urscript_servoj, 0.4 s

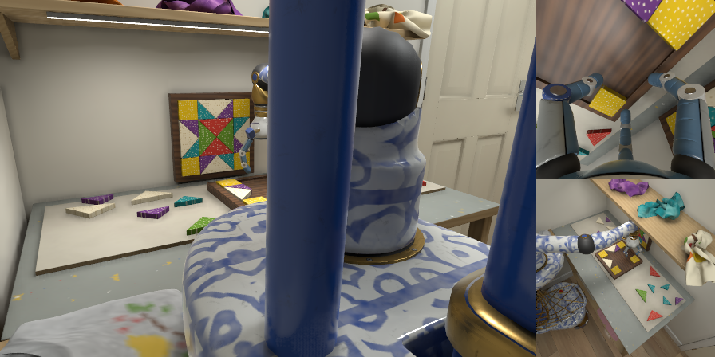R joints 45 83 76 57 -76 82 2, 645 -189 66, 0 0 -100, 99 14 0, 72, tips 0 -44 147, 39 22 147, -38 22 147. Torso joints 545. Base. Camera -238 275 339, 84 -45 -29, -47 -88 2
servoj([0.7835, 1.4541, 1.3186, 0.9973, -1.3345, 1.4239, 0.0402])
rq_move(126)
set_thumb([0.000, -0.044, 0.147])
set_index([0.039, 0.022, 0.147])
set_middle([-0.038, 0.022, 0.147])
set_torso([0.545])
set_base([0.000, 0.000, 0.0000])

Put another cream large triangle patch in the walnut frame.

servoj([0.6965, 1.4329, 1.3325, 1.1798, -1.3549, 1.4059, 0.1200])
rq_move(125)
set_index([0.038, 0.022, 0.147])
set_torso([0.544])
